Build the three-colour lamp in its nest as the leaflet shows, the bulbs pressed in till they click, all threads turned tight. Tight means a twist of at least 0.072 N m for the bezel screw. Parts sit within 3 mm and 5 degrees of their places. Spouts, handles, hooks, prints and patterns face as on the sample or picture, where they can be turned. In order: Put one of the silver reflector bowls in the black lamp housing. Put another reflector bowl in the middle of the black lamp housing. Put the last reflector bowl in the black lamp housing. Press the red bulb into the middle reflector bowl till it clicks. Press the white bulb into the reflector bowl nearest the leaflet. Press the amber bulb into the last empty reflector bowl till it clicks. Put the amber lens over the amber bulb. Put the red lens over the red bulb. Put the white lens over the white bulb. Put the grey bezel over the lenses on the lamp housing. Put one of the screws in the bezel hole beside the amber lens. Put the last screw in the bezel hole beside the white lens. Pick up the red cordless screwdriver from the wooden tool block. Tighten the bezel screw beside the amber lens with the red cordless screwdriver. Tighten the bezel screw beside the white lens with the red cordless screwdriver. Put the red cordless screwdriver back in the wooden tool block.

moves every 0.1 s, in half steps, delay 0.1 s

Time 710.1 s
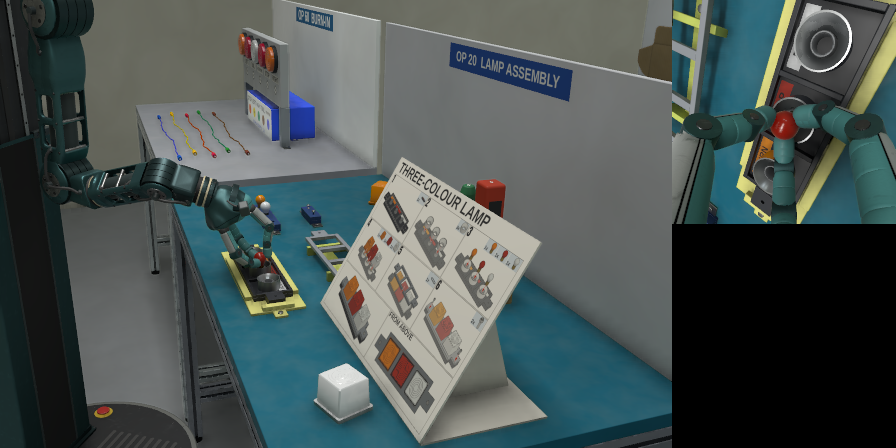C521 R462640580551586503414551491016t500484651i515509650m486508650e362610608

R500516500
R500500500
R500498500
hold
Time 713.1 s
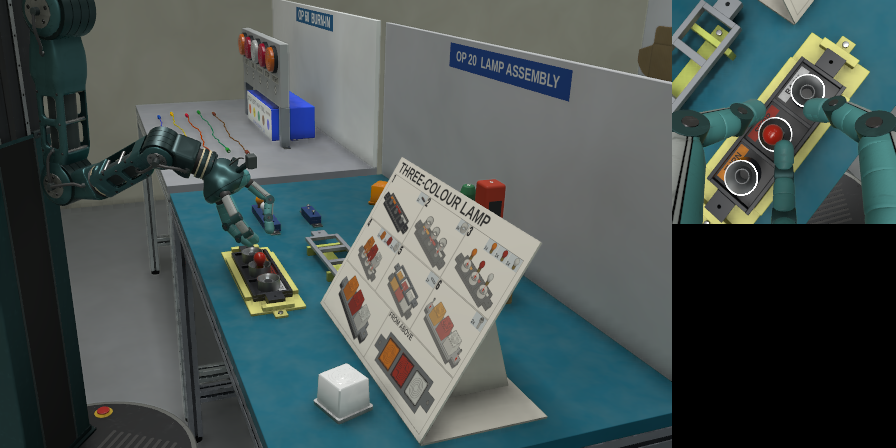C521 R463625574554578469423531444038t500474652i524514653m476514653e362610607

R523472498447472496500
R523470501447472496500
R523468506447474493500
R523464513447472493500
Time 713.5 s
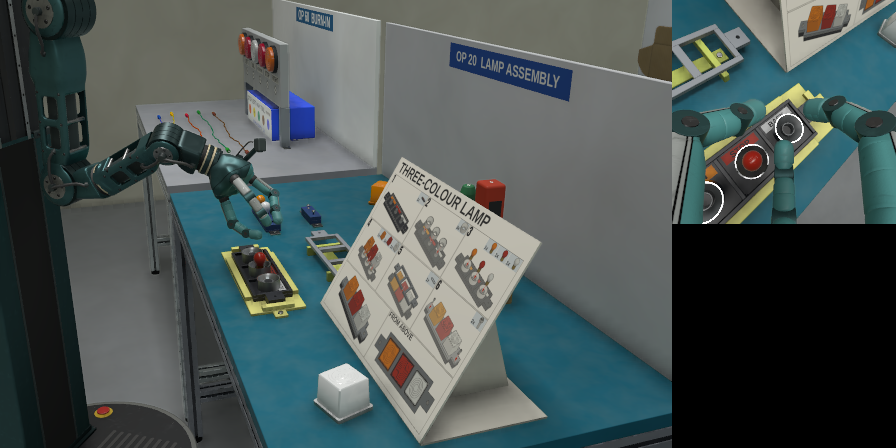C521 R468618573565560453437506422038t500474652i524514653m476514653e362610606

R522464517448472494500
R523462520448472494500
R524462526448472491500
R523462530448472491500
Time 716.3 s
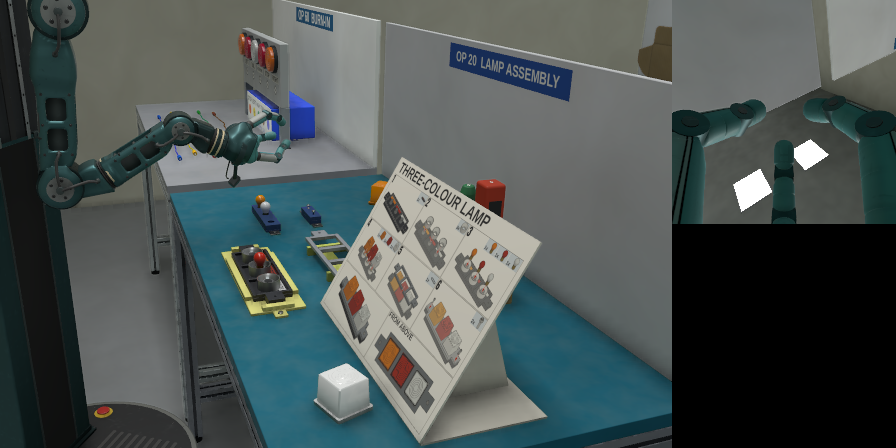C521 R465597656563503577440439552038t500474652i524514653m476514653e360610600

R468534534452472482500
R470536530450472481500
R470538526450472481500
R471538522450472481500
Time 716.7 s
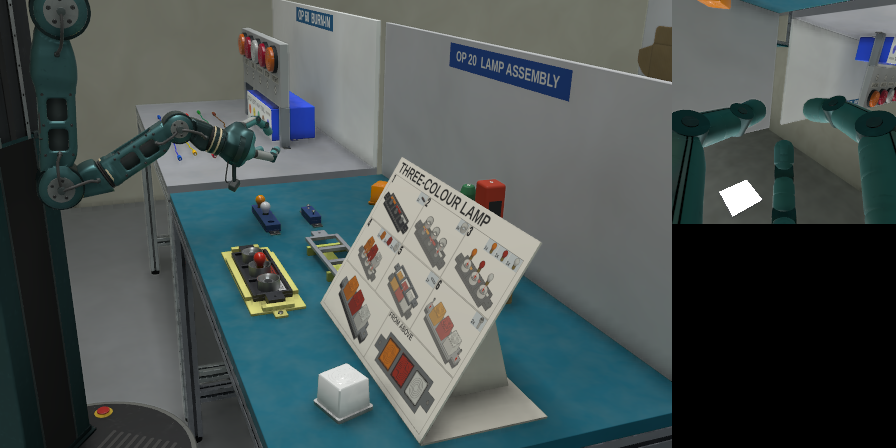C521 R458606664548526584422469555038t500474652i524514653m476514653e360610600

R473536515451474479500
R474534509451474479500
R477534506450474478500
R478534504451474477500
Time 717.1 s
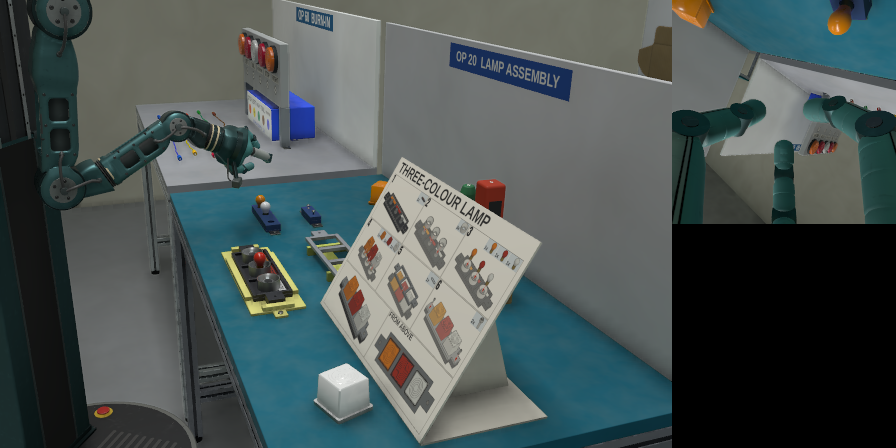C521 R451615667537553576409505541038t500474652i524514653m476514653e360609599

R483532500451474477500
R486530496452474478500
R487526494451474477500
R489524491451476477500
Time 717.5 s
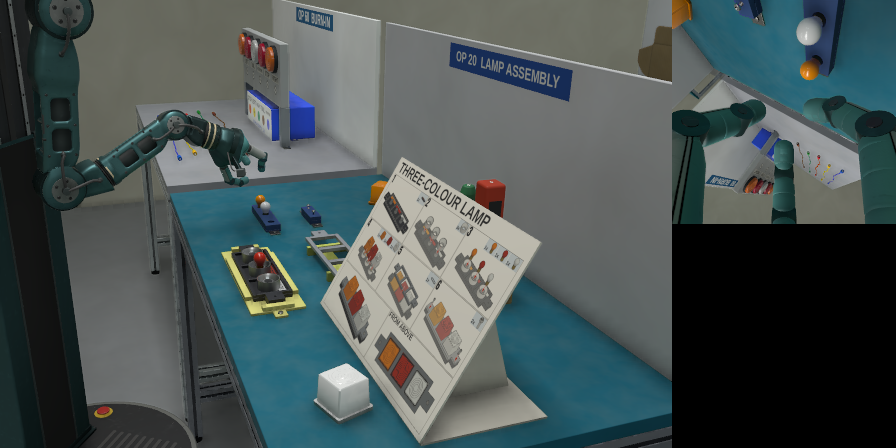C521 R448622666535570562406530519038t500474652i524514653m476514653e360609598

R493520488452476475500
R496516488452476475500
R499512487453476473500
R502510489455476474500
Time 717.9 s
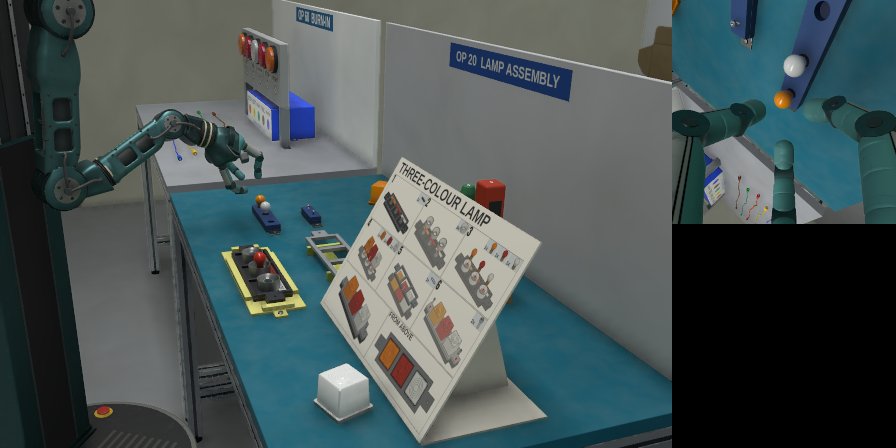C521 R447626663540582540413548488038t500474652i524514653m476514653e361609597

R504508491461480479500
R506506494471486483500
R510514499485492490500
R512518503495498497500
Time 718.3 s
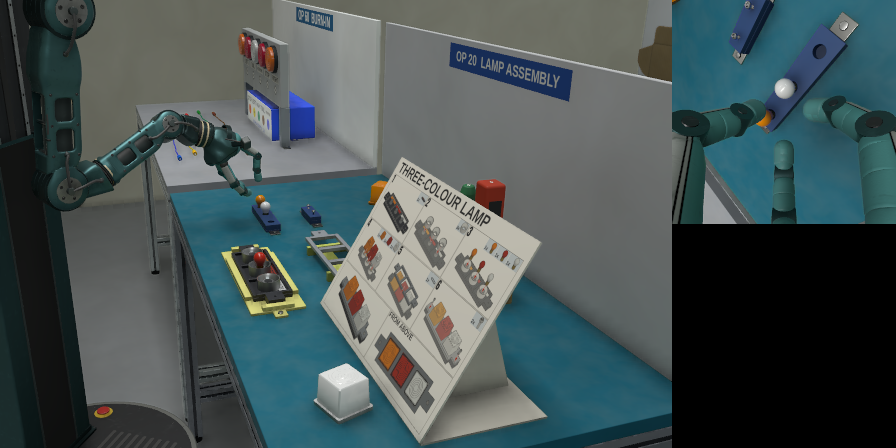C521 R448628661549584524425554463038t500474652i524514653m476514653e361609596

R508512503
hold
hold
R500502500
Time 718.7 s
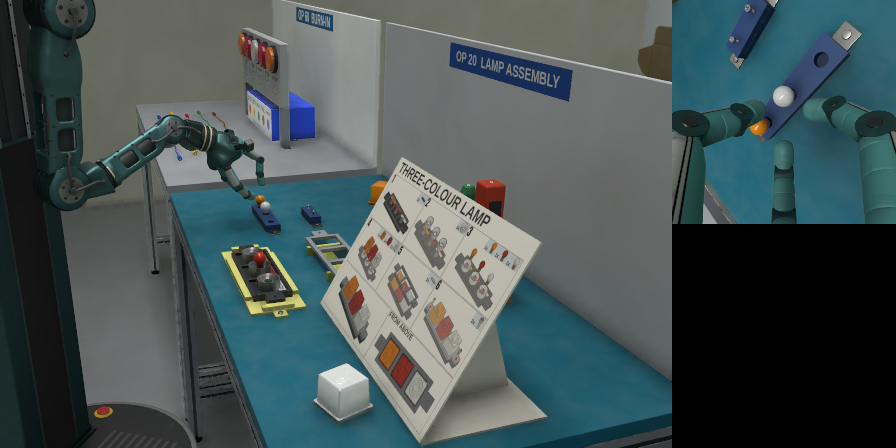C521 R449630661549584524425555463038t500474652i524514653m476514653e362610597

R511520505
R524540511502500501500
R527544513
R523538513
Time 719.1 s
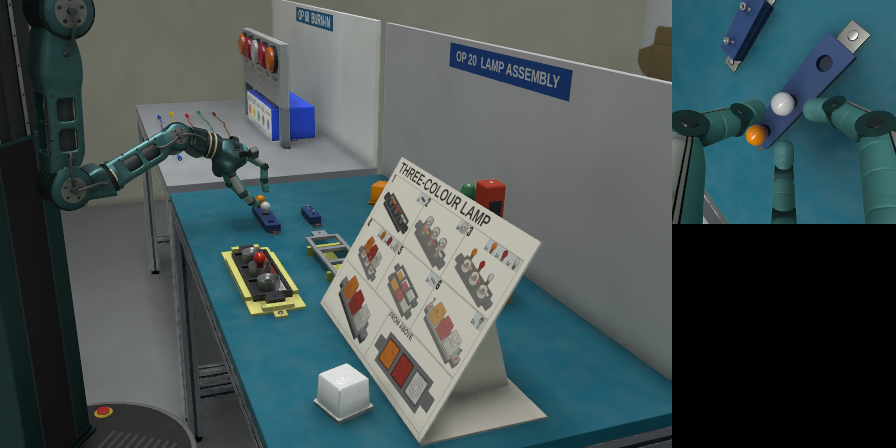C521 R453637663549584524425554463038t500474652i524514653m476514653e364610599

R516528508
R511518505
R506508502
hold
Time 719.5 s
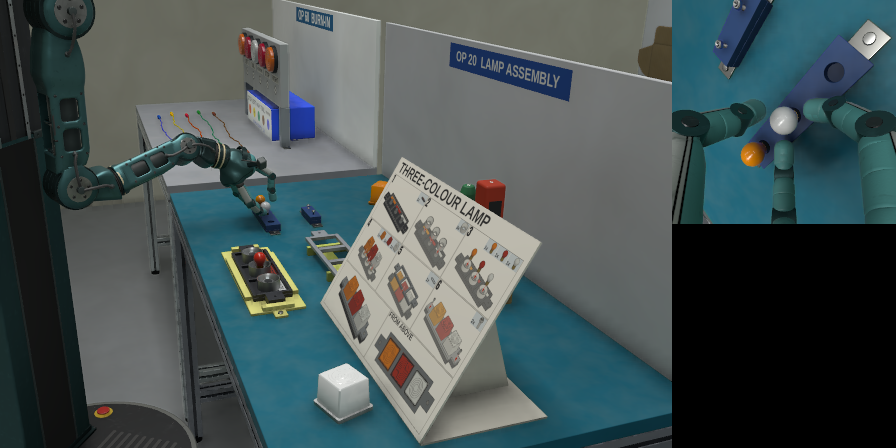C521 R456641664549584524425554463038t500474652i524514653m476514653e365610601

hold
Rt500503500i497498500m503498500
Rt500505500i495497500m505497500
Ri495497500
Rt500505500i495497500m505497500
Rt500505500i495497500m505497500
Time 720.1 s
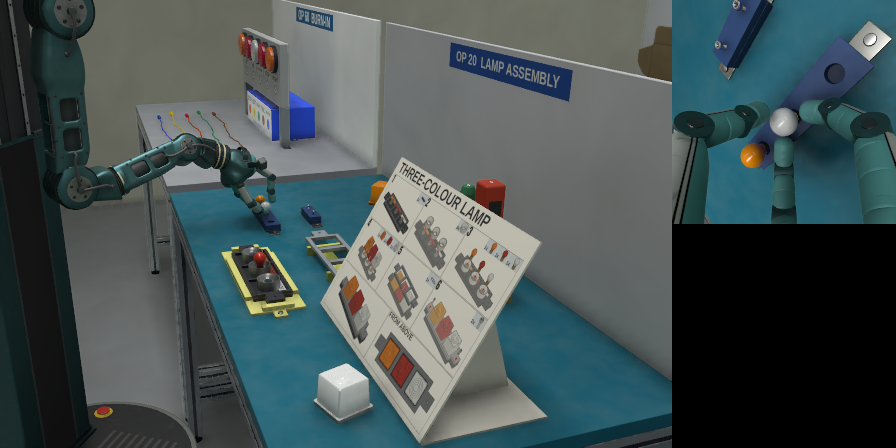C521 R456641664549584524425554463028t500478652i519511653m480511653e365610600

Rt500508497i489494495m511494495
Rt500517492i478487487m522487487
Rt500511494i484491491m515492491
Rt500510495i486492492m513493493
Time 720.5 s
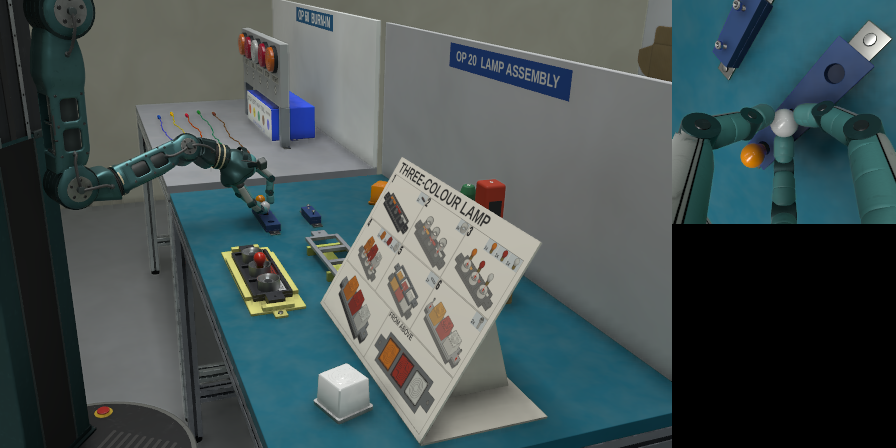C521 R456641664549584524425554463018t500483652i515509652m485509652e365610600

R499492502t500511495i485492492m514492493
R499484502t500512495i484491491m515491492
R500472500t500512494i483490490m516491491
R500466500502500501500
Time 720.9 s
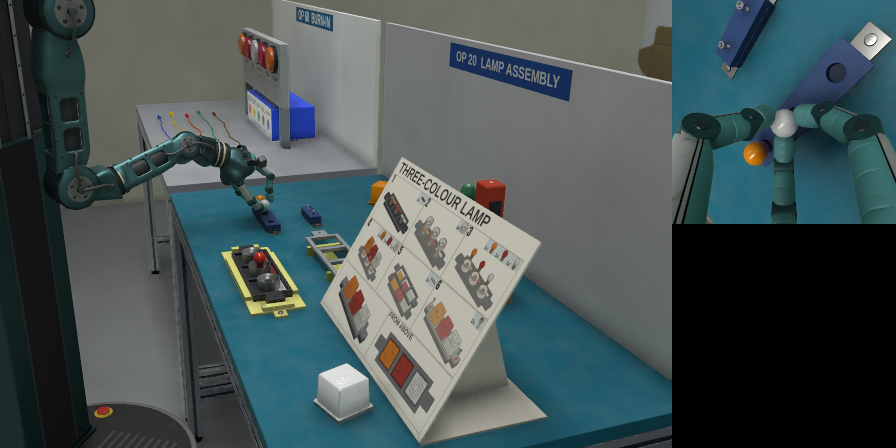C521 R456639665549584524425554463018t500483652i515509652m485509652e366610601

R501472503514506507500i484491491m515491491
R502484504529514517500t500511495m515491492
R504490505540522522500
R506488509545524526500
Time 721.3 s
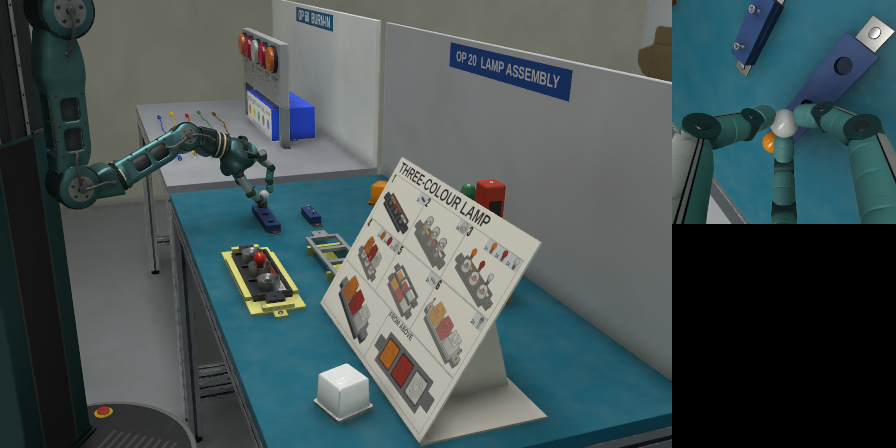C521 R456634665544583534418552477018t500483651i515509652m485509652e366610602

R509484508548524525500
R510480507549526523500i485491492m514492492
R511478505548526522500
R514476504548526522500i486491492
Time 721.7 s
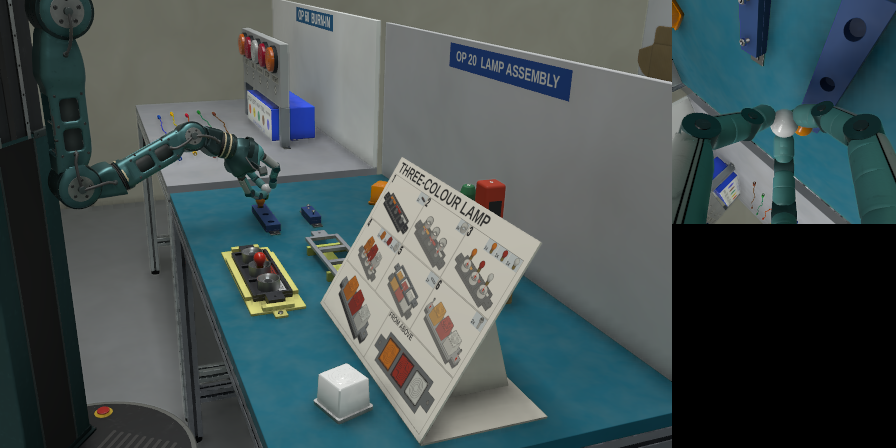C521 R457630668537575555408538511018t500483651i515509652m485509652e367610602

R519472501549526523500
R521470497549526523500
R522468496549526521500
R524466492549526521500
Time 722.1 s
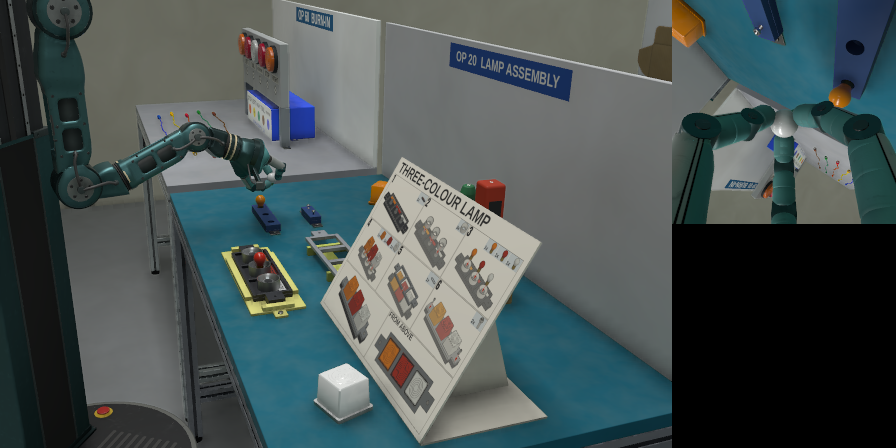C521 R462623668538557573408513538018t500483651i515509652m485509652e367610603

R528462487550528519500
R531460482550528519500
R532462478550526519500
R532462474551528517500
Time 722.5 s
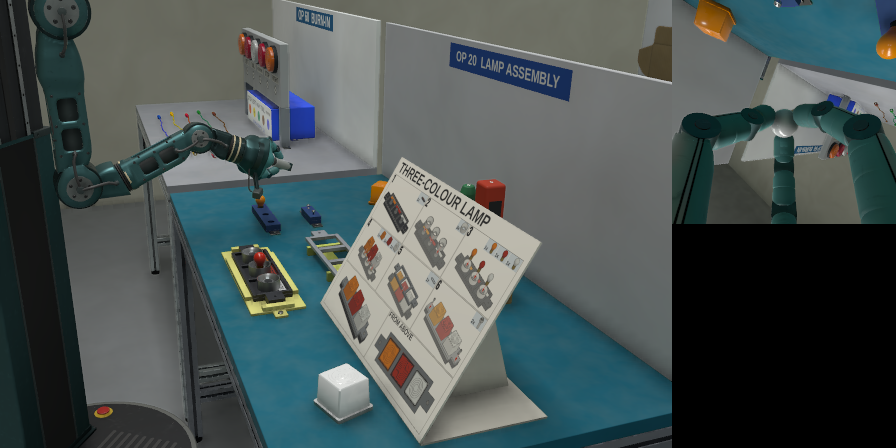C521 R469613665549531582420477556018t500483651i515509652m485509652e368610603

R532462466549528516500
R533462462549528516500
R535462459552528516500
R535464456552528516500
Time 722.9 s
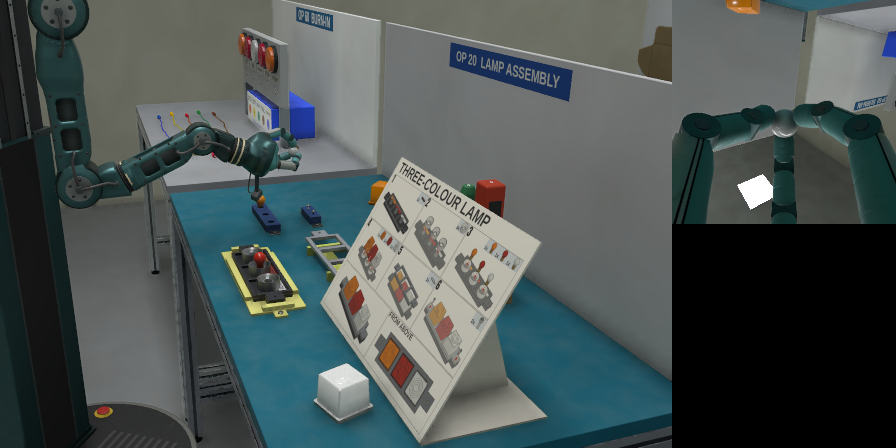C521 R476605658562510578435450557018t500483651i515509652m485509652e369610604

R532466449550528515500
R531468444552528513500
R531472439552528513500
R531474436552528513500
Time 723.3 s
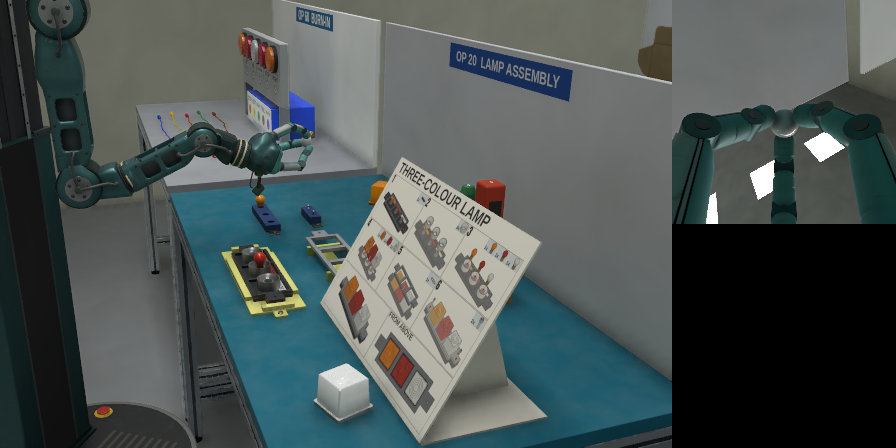C521 R483598646577489563453423544018t500483651i515509652m485509652e369610604

R527478434550528512500
R525482430552530513500
R521486425553530511500
R520490424551528510500
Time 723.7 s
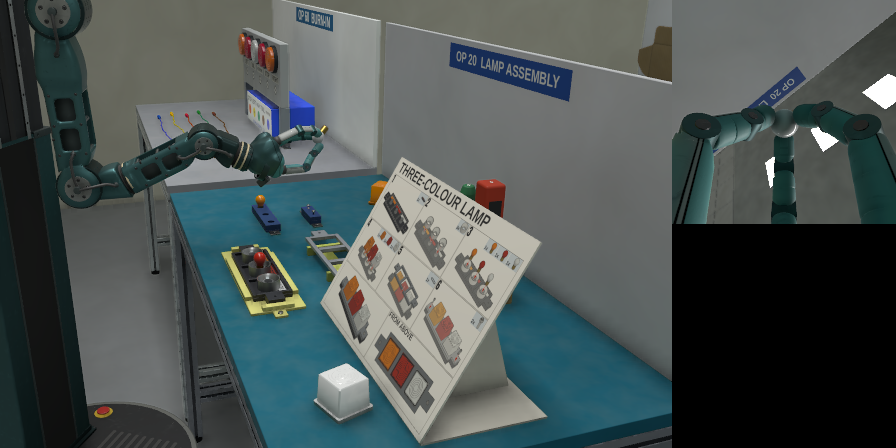C521 R490593630590477538468407519018t500483651i515509652m485509652e370610604

R515494424551528510500
R514496422554530510500
R509502422552530509500
R506506422552528509500
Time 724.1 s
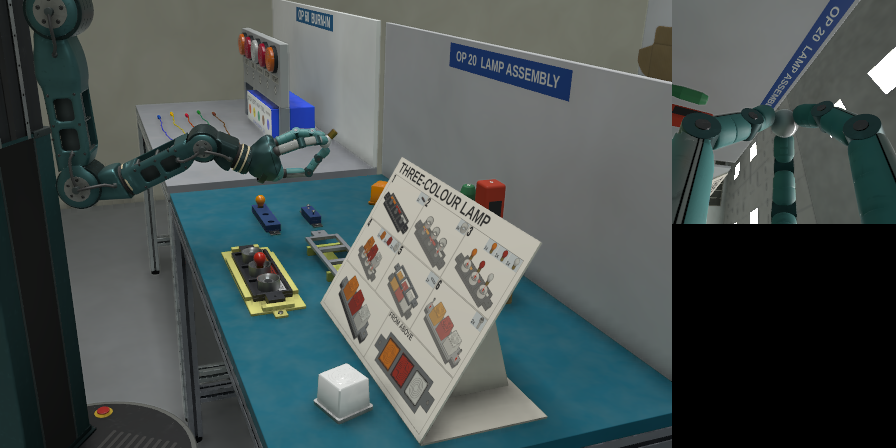C521 R493592612596475508476404487018t500483651i515509652m485509652e371610604

R503510425552528509500
R500512425552530509500
R497516426553530507500
R493520428553528507500
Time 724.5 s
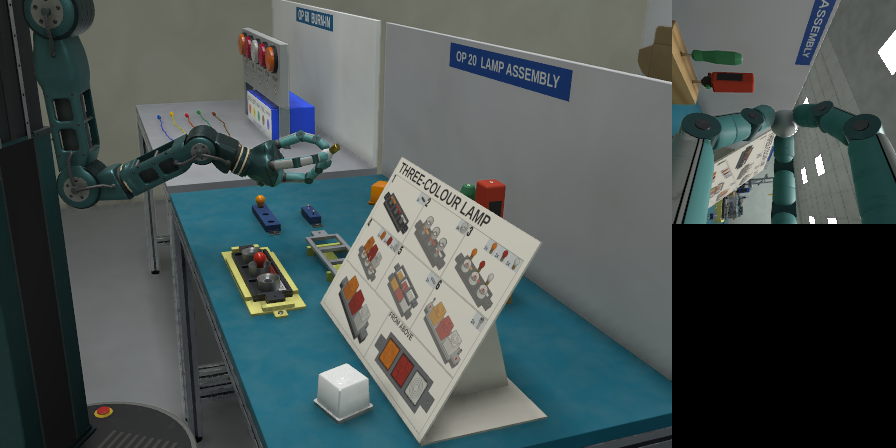C521 R493594595596484478475414456018t500483651i515509652m485509652e371610604

R490524433552528506500t500510495i486491492m513492492
R486526435553530504500i486491492m513492492
R484530438554530505500i486490492m513492492
R482532444554528505500t500511494i486490491m514491492
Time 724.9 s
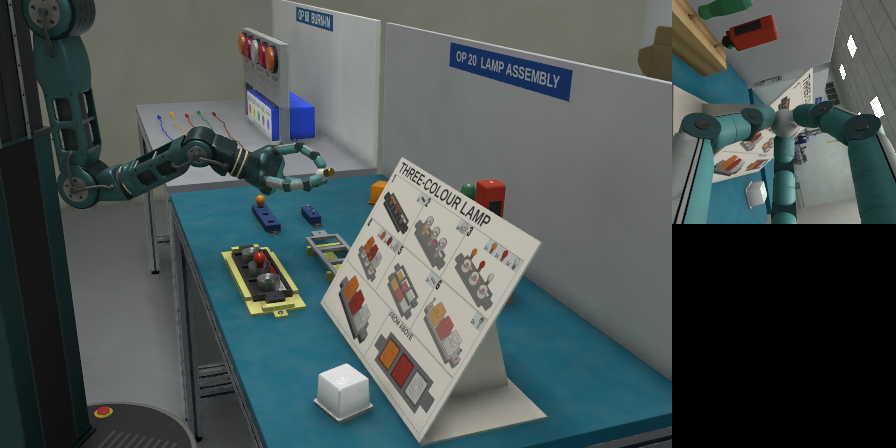C521 R490601578588504452464439429018t500483651i515509652m485509651e372610603

R480532448553528504500t500512495i485489491m515491492
R479534452553528504500t500513494i484489490m515490491
R477534458553528504500i483488489m517489490
R474536463554528502500i483488489m516490490
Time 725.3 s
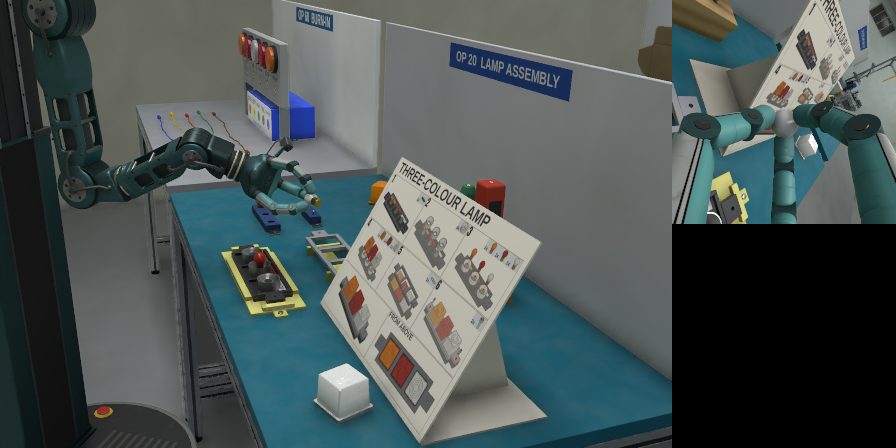C521 R486608568578525442452465420018t500483651i515509652m485509652e373610603

R474534468552528501500i484489490m516490491
R475534473552528501500i484489491m515490491
R476532479552528501500i484489491m515490491
R475532483555526501500i485489491m515490491
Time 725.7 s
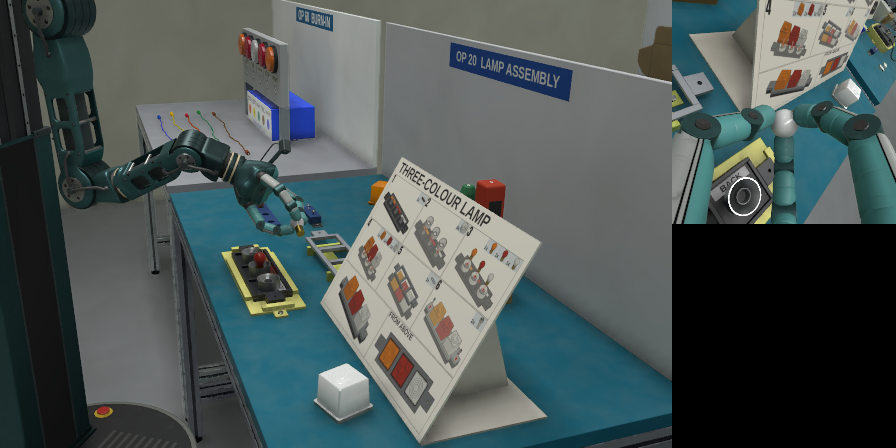C521 R480617561565550443435497424018t500483651i515509652m485509652e373610602

R475530488555526501500t500512494i485489490m515490491
R477528492553526500500i485489491m514490492
R478524497553526500500i485489491m514491492
R478522500553526500500i485489491m515490491
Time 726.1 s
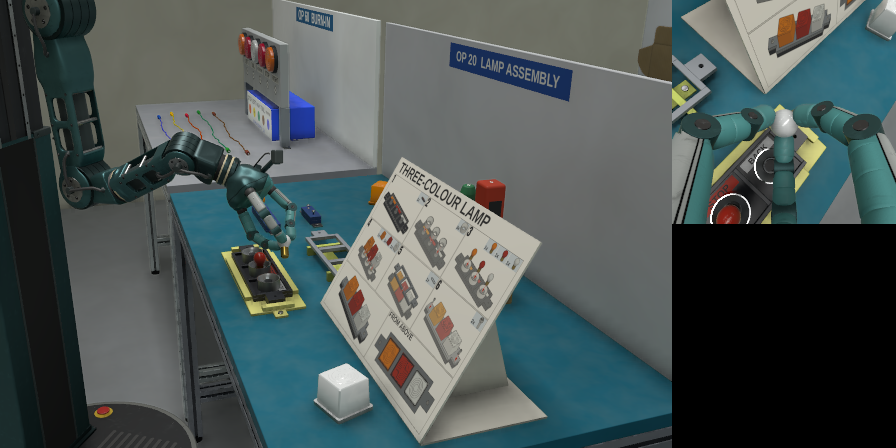C521 R474624559555571456422525443018t500483651i515509652m485509652e373610601

R479518503554526498500i485489491m515490491
R481514507554526498500i485489491m515490491
R483510508554526498500i485489491m515490491
R486508510553524497500i485489491m515490491
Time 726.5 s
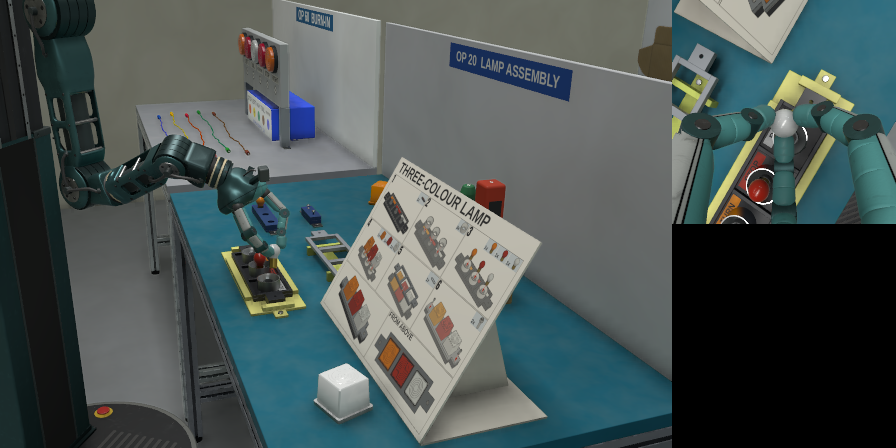C521 R470628561549584479414544473018t500483651i515509652m485509652e374610601

R489506509545520497500i485489491m515490492
R492508509536516497500i485489491m515490492
R494516506520510499500i485489491m515490492
R499522502i485489491m515490491
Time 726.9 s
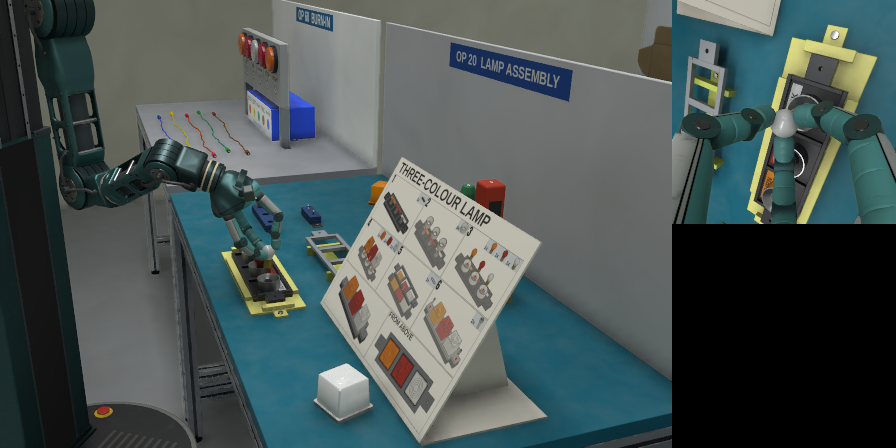C521 R468629563550587499413550500018t500483651i515509652m485509652e373610601

R500514500i485489491m514490491
Ri486489492m514490492
R500500500500500500500i486489492m514491492
Ri486489492m513491492
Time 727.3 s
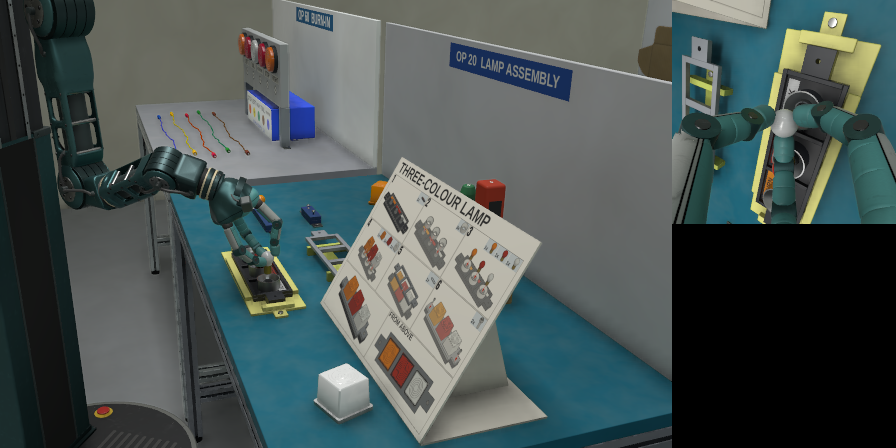C521 R467632563550587499413550501018t500483651i515509652m485509652e372610601

R500502500t500515493i482487488m517488489
R499510497t500524486i471481477m529482478
R501518496503500499500t500530481i465478469m535479470
R501520498i465478469m535479470
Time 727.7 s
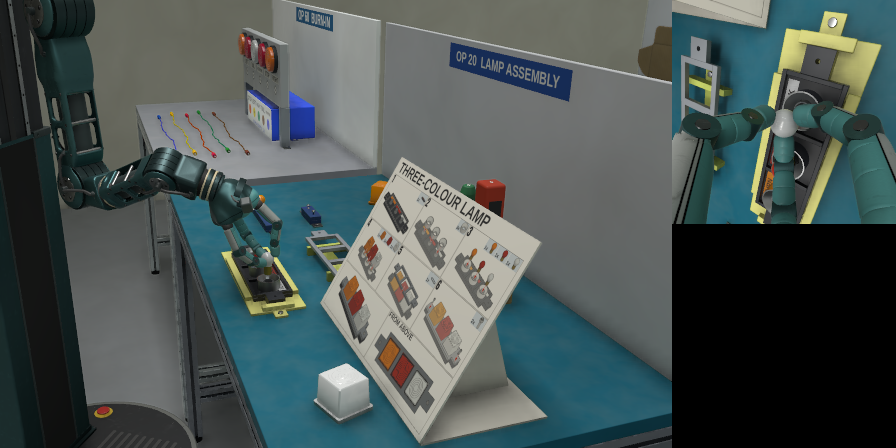C521 R468634563550587500413550502017t500484651i515509651m486508651e372610601

R500522500t500529481i465478469m535479470
R500524500i465478470m534479470
R500524500i465478470m534479470
R498524499i465478469m534479470
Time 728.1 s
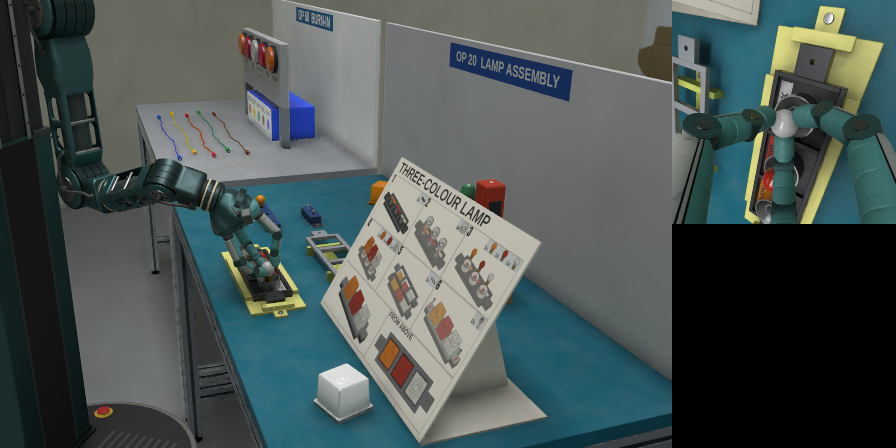C521 R468638563550587500413550502016t500484651i515508651m486508651e372610602

R498524499t500529481i465478469m534479470
R497530501i465478470m534479471
R499536502i465478470m534479471
hold
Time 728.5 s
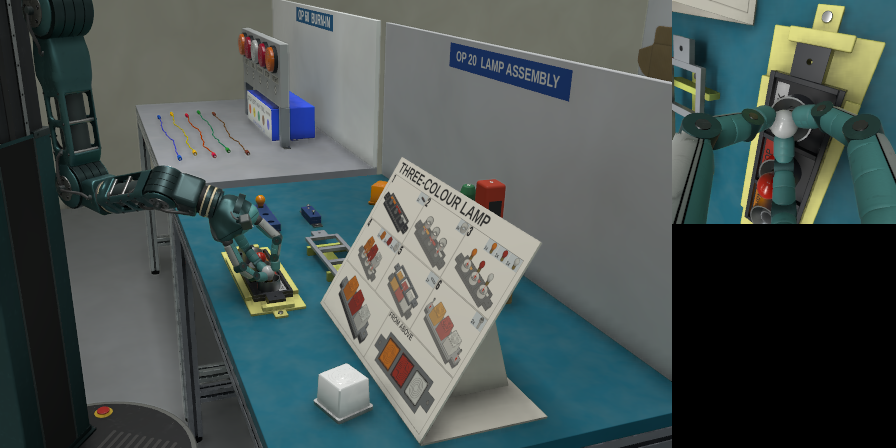C521 R468640563552585500415552502016t500483651i514508651m486508651e371610602

R499532502
R500516500
R500500500
R500498500
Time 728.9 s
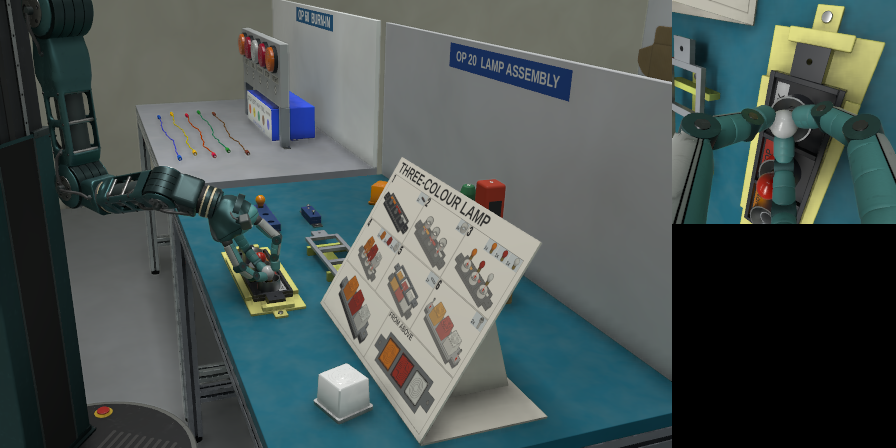C521 R468640563551586500414551502016t500483651i514508651m486508651e371610602

Ri464479469m535480470
hold
hold
hold
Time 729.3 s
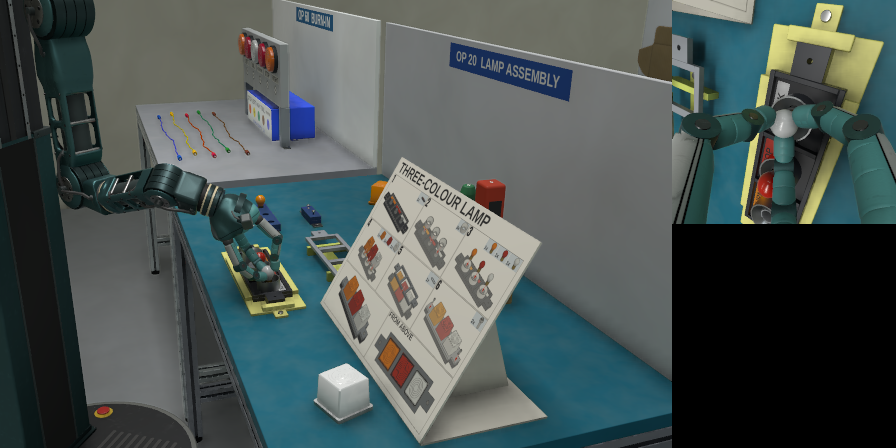C521 R467639563550587500413550502016t500484651i514508651m486508651e371610602

Rt500523487i471483479m528484479
Rt500508496i489494494m511494494
Rt500499500i500500501m500500501
Rt500499500i501500500m499500500
Rt500498500i501501500m499501500
Rt500498499i501501499m499501499
Rt500495500i505503500m495503500
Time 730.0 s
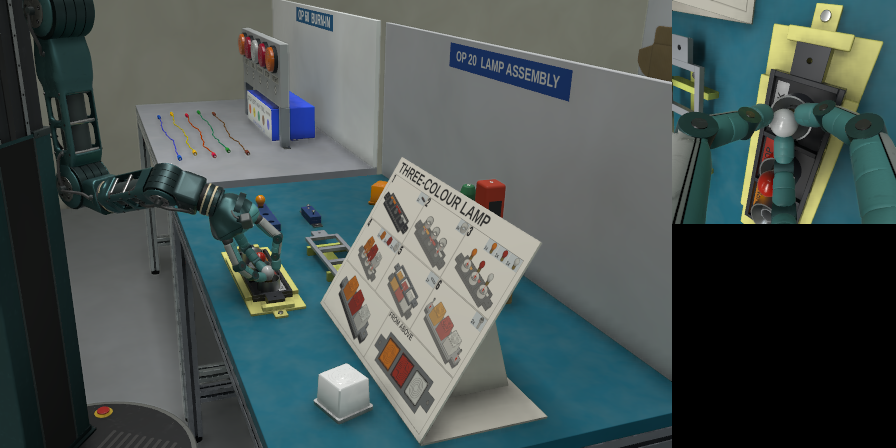C521 R467639563550587500413550502022t500480651i517510652m483510652e371610602

Rt500493501i507504500m493504500
hold
Rt500497501i505503501m496502501
R499500502i504502501m497502501
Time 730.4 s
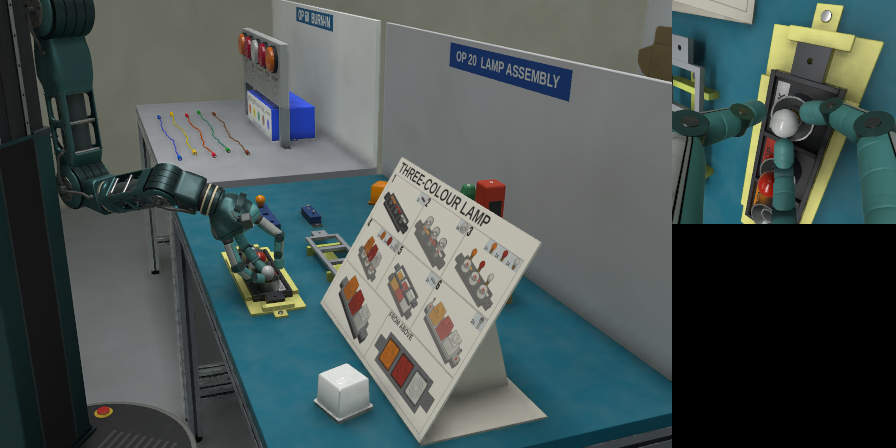C521 R468639563550587500413550502035t500474652i522513651m478513652e371610602

R494492501i504502502
R488482499i504502502
R484470499i501501501m500500501
R481464499497498501500i499499500m501500500
